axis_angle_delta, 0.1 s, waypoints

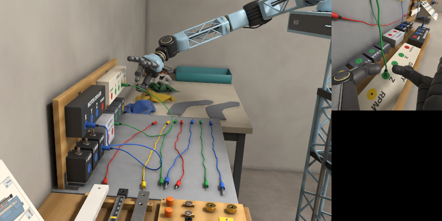R 731 -322 184, 60 63 -50, 14 54 83, 23, tips 0 -25 158, 30 125 157, 0 22 160, -30 124 157. Base. Camera 880 1143 529, -18 -94 -30, -98 18 4

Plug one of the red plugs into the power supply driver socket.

position: -2.3 0.1 0.3; rotation: -0.96 0.29 0.02 15.5; gripper: 2.4; thumb: 0.0 0.0 0.0; index: 0.0 -0.1 0.0; middle: 0.0 0.0 0.0; ring: 0.0 0.0 0.0
base: 0.1 0.0 0.0
